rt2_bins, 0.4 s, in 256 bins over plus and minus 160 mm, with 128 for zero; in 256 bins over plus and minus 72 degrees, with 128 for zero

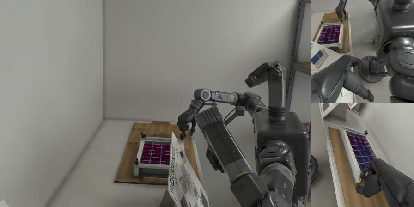R 417 -292 96, 1 0 -100, 58 81 1, 18, tips 15 21 124, 16 65 124, 6 44 75, -10 40 67, -22 39 60. L 176 262 201, -58 5 -82, -35 89 30, 96, tips 15 12 123, 21 -106 124, 4 -106 125, -13 -107 122, -28 -104 102. Base. Camera 201 1240 659, 24 -94 -25, -97 -26 4

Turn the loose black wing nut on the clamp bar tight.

0 147 122 128 128 128 128 195 128 128 128 128 132 129 128 128 128 128 128 128 128 128 128 128 128 128 128 128 128 0 128 128 128 128 128 128 128 128 128 128 128 128 128 128 128 128 128 128
